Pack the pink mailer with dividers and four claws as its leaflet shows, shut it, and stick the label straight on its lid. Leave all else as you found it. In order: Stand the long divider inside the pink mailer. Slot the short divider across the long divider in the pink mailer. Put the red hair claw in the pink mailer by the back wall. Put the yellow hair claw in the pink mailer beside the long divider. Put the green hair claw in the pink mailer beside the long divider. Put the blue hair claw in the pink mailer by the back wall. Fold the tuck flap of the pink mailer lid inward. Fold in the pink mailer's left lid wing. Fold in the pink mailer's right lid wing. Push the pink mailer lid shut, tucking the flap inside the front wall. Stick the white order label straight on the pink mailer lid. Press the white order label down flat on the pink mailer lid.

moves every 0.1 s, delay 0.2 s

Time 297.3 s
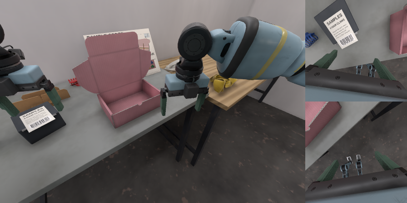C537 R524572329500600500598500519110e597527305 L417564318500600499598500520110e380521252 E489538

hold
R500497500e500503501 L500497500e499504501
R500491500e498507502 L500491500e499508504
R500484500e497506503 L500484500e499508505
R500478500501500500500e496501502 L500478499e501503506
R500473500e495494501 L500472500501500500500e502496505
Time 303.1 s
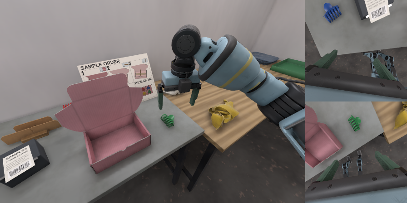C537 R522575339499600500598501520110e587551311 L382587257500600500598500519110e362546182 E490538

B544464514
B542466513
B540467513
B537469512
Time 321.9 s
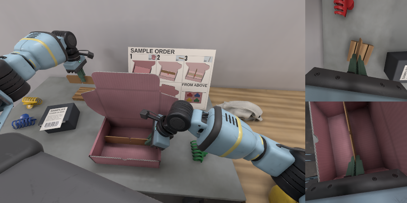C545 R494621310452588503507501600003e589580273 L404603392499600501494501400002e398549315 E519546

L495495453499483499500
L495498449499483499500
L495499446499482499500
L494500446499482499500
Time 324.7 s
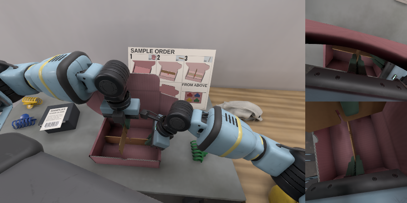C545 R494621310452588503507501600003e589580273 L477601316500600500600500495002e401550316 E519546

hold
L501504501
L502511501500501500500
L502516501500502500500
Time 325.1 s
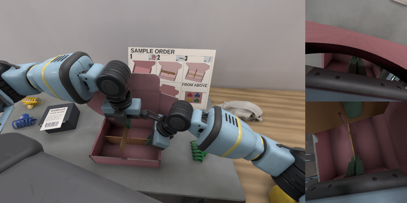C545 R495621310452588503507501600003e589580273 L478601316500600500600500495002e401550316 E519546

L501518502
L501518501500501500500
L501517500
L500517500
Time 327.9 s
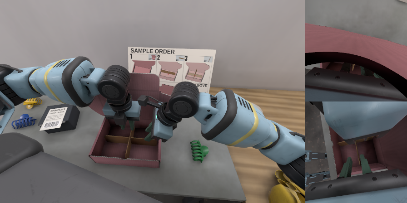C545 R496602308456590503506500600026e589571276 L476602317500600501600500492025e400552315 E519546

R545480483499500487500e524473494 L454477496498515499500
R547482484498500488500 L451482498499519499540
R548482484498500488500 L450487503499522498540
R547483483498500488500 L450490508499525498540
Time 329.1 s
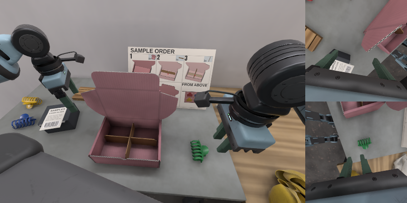C545 R545580290499600501507499600026e617539263 L426586337508600497532494405105e367544284 E519546

L508506552510543502500e522501528
L513506552511542504500e526500530
L517506552511541506500e529501530
L519507552511540507500e531502529
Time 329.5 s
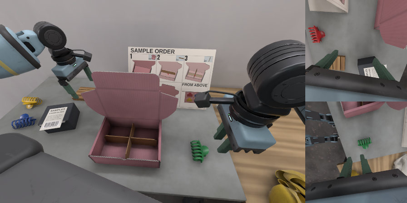C545 R545580290499600500507500600026e617538263 L426589359507600504469506405105e375545295 E519546

L519508552511538508500e533502528
L519508552511536509500e534502525
L518509552511533509500e536502524
L516511553510530510500
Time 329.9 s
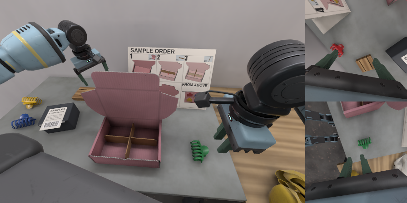C545 R545579290499600500507500600026e617539263 L433592381503599516421512439105e387546307 E519546

L514517551508528510500
L513523546507526510500
L509528534506518507500
L506527520504508504500
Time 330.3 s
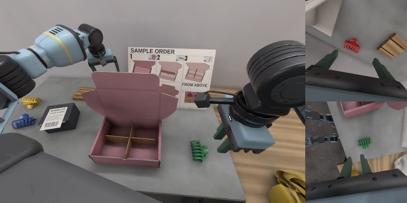C545 R545580290499600500507500600026e617539263 L438598403499596527402505480105e404548318 E519546

L504517509
L503507503501501500500
L502501501501501500500
hold
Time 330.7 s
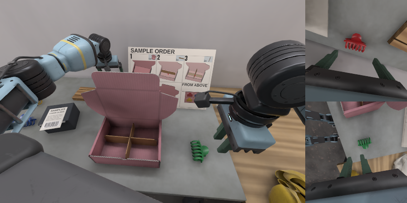C545 R545580290499600500507500600026e617539263 L439607411497595531400500492105e415552321 E519546

L501501500
L504508500499499500500
L507517500498499500500
L507523500498499500500
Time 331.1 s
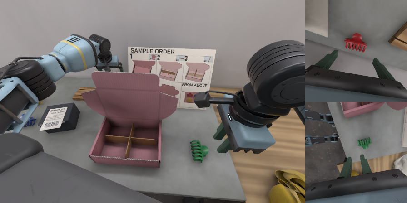C545 R545580290499600500507500600026e617539263 L440608411497595531400500492105e415552321 E519546

L503524500
L501523500
L500521500
L501513500
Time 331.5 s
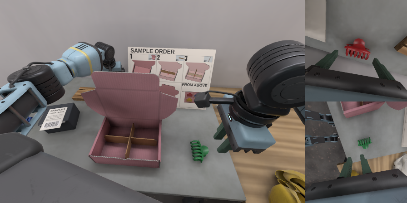C545 R545580290499600500507500600026e617539263 L442618411497596529400499491105e420556322 E519546

L500505500
hold
L499500500500500500467
hold
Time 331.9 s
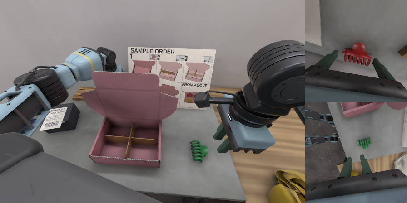C545 R545580290499600500507500600026e617539263 L442622411497596529400500491105e421559322 E519546

hold
hold
hold
hold
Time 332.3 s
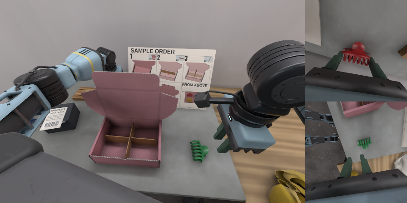C545 R545580290499600500507500600026e617539263 L442622411497596529400500491076e421559322 E519546

L500486500
L500471500e493483501
L500461499
L500460497499498499500
L497459491499488496500
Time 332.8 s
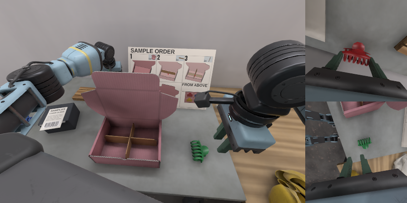C545 R545580290499600500507500600026e617539263 L442614411497596529400500491076e419556322 E519546

L494460482498478493500
L488472471498474492500
L482487461498474493500
L477497455497471492500e450499475
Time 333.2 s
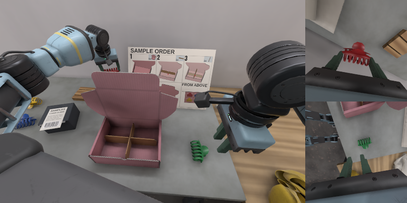C545 R545580290499600500507500600026e617539263 L440597406498596528405506469076e412548321 E519546

L474500453497467491500e452498472
L473501451497465491500
L472502450496466491500
L472502451496467492500
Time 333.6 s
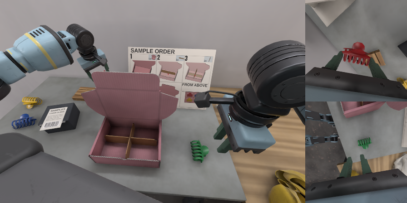C545 R545580290499600500507500600026e617539263 L431595386497597524430515431076e392547311 E519546

L473502451497468492500
L473501451497467493500
L473501451496466493500
L477501450496466493500
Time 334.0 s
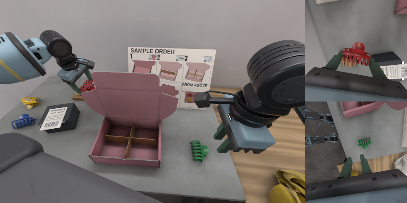C545 R545580290499600500507500600026e617539263 L419595364498598520473519406076e375547295 E519546

L483501448497465493500
L493501447497466494500
L503501447496467495500
L517501451496467495500
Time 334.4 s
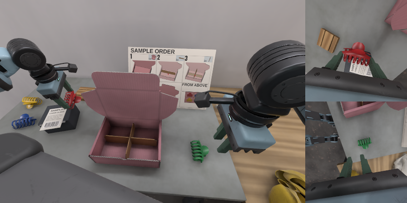C545 R545580290499600500507500600026e617539263 L411595342499599516525515404076e363545277 E519546

L529501457496466495500
L539501465496466496500
L545501471496466496500
L549501476497466497500
